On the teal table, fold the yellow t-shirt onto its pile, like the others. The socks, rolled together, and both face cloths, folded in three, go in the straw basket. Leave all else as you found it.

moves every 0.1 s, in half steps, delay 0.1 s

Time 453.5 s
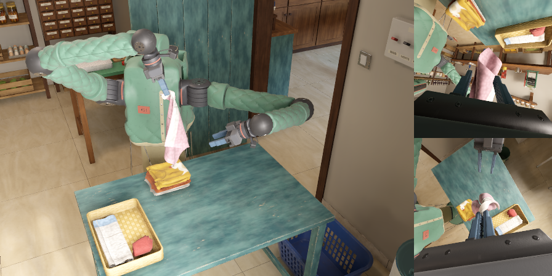C533 R463673606531595503517497401004e332655649 L505723602415546524474502404048e613736692

R499500504486466503500 L495492497500510502500e487500472
R497500505486466503500 L493494498500512502500e487500472
R497500505486468503500 L493494498500510502500
R497500503489468505500 L493494498500510502500
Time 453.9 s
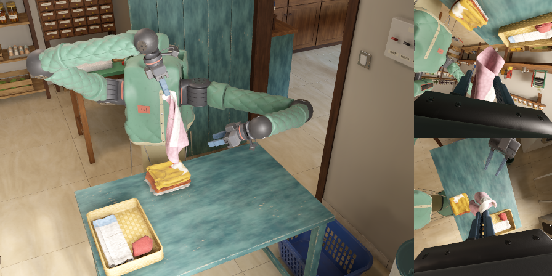C533 R463673606528596501537490408004e333656648 L504723601416545530467502406048e612735689

R499500502489468505500e521514487 L493492498501510504500
R499500502487466505500 L495494497501510504500
R499500502487466505500 L495494497501510504500
R497500505489466505500 L493492498501510504500
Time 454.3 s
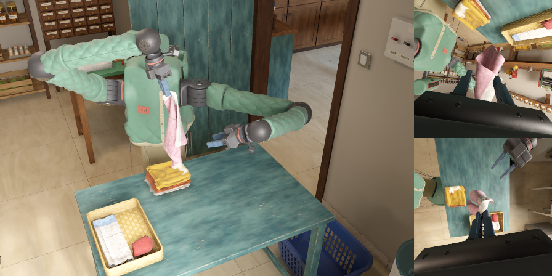C533 R463674606525597499558484420004e335658647 L504722599417543536461502408048e610736684

R497500503489468505500 L493494498500510502500
R497500503489468505500 L495494497500508502500e486498477
R497500503489466507500 L496492499501508504500
R497500505491466506500e519512485 L496492499501508504500
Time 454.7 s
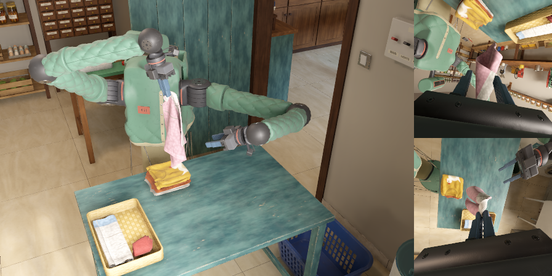C533 R463675606522598496576481438004e336660645 L503721598419541542455501411048e608736681

R499500502491466506500 L496494499503508503500
R497500503489466507500 L494496499503506503500
R497502503489466507500 L494496499500506502500
R499500504491468506500 L496496499500506502500
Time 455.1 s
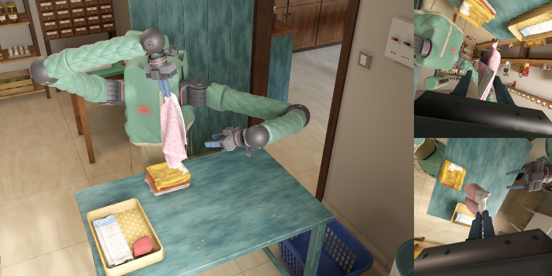C533 R463675606517598494591482462004e338662643 L502721597420538547449501414048e606736677

R499500504493472506500 L496494501500504502500
R497500503493474506500 L496496501500504502500
R497498503493474506500 L496494501500504502497
R497498503495478503500 L496494499500504502500
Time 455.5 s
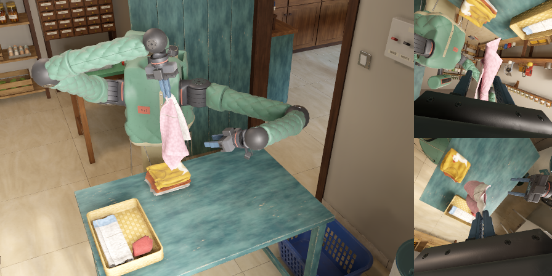C533 R463676606515599492596484479004e339663642 L502721597421536550447501415048e605737676

R497498503497482503500e512508491 L496494501500504502500
R497500503497484503500 L496496501500504502500
R497498505497486503500
R497498505497490503500
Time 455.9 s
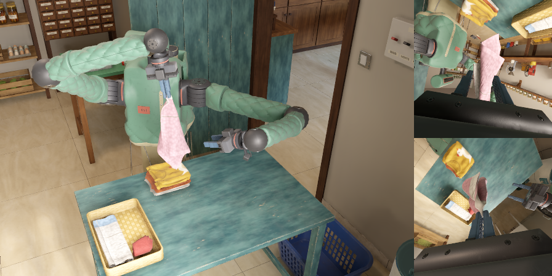C533 R463676606514599492599486492004e340663641 L502720597422535552445500417045e604737674

R497498503499492502500 L499496502500502502500
hold
L496496501
R499496502
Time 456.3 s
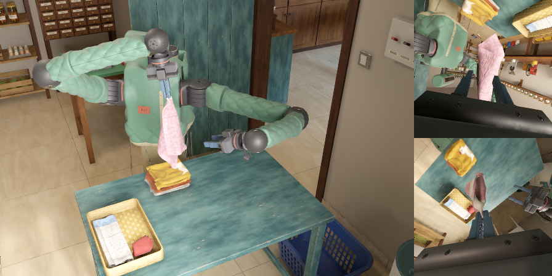C533 R463677606513599491599487497004e340664641 L502720597422534553444500417045e603737674

hold
hold
hold
L499496504
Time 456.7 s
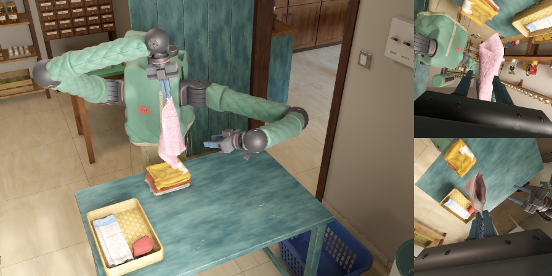C533 R463676606513599491599487497004e340663641 L502720596422534553444500417045e603737674

hold
hold
hold
hold
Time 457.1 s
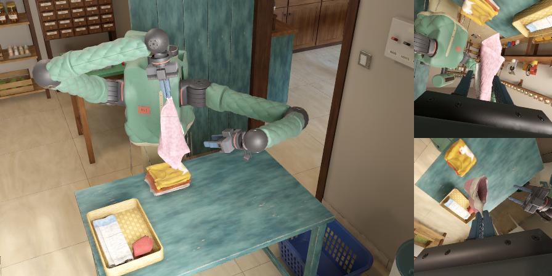C533 R463676606513599491599487497004e340663641 L502720597422534553444500417045e603737674

hold
hold
hold
hold
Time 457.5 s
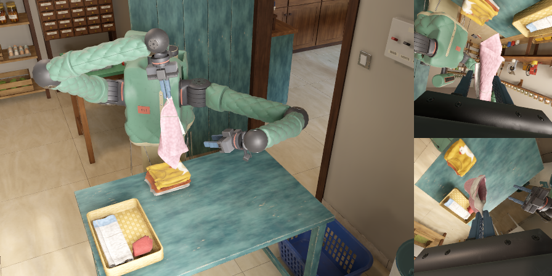C533 R463676606513599491599487497004e340663641 L502720597422534553444500417045e603737674

hold
hold
hold
hold
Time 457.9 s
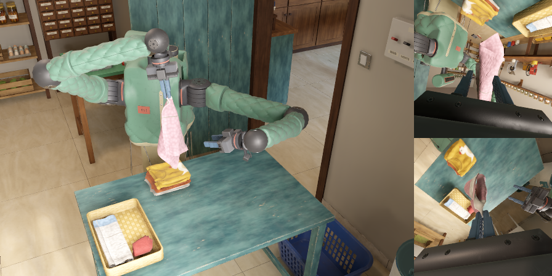C533 R463676606513599491599487497004e340663641 L502720597422534553444500417045e603737674

hold
hold
hold
hold
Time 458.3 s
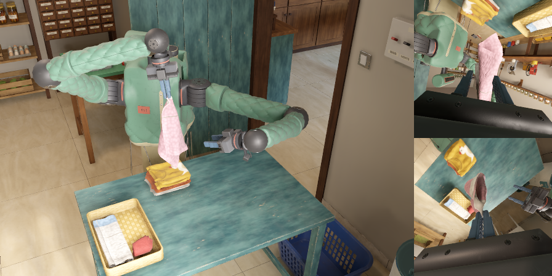C533 R463676606513599491599487497004e340663641 L502720597422534553444500417045e603737674

hold
hold
hold
hold
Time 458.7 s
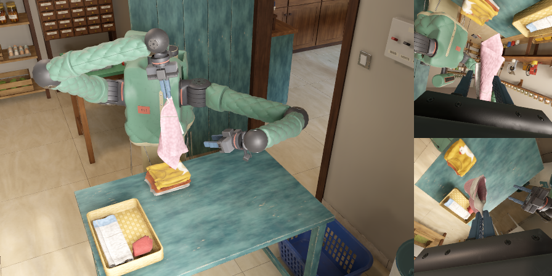C533 R463676606513599491599487497004e340663641 L502720597422534553444500417045e603737674

hold
hold
hold
hold
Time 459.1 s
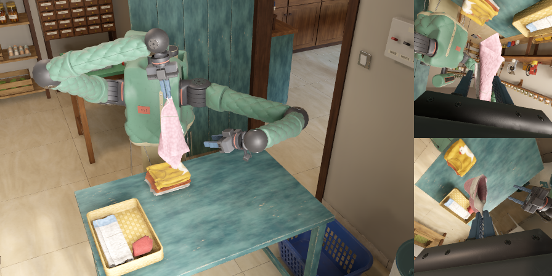C533 R463676606513599491599487497004e340663641 L502720597422534553444500417045e603737674

hold
hold
hold
hold
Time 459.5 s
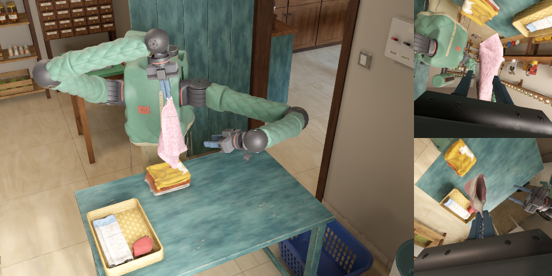C533 R463676606513599491599487497004e340663641 L502720597422534553444500417045e603737674

hold
hold
hold
hold
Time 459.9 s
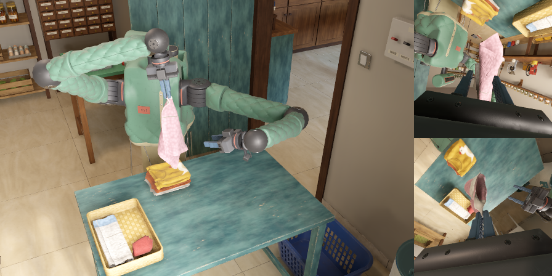C533 R463676606513599491599487497004e340663641 L502720597422534553444500417045e603737674

hold
hold
hold
hold
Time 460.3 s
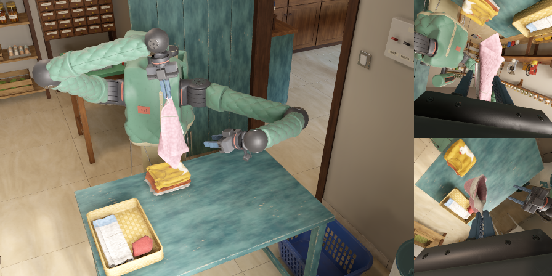C533 R463676606513599491599487497004e340663641 L502720597422534553444500417045e603737674

hold
hold
L498498509498496500500
L498498517498492500500
